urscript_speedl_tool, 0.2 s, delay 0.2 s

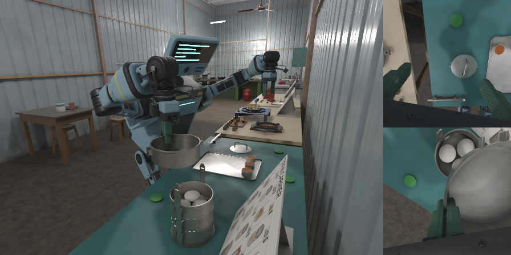R -80 212 609, 0 100 0, 43 0 -90, 3. L 467 169 1295, 0 100 1, -65 0 -76, 110. Base. Camera 534, -1 28 96, 100 3 0

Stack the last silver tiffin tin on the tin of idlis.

speedl(in_tool([0.029, -0.015, 0.093, -0.01, 0.00, -0.88]), a=5) # right
rq_move(255) # right
speedl(in_tool([0.000, 0.000, 0.000, 0.00, 0.00, 0.00]), a=5) # left
rq_move(0) # left
set_base([0.000, 0.000, 0.00])
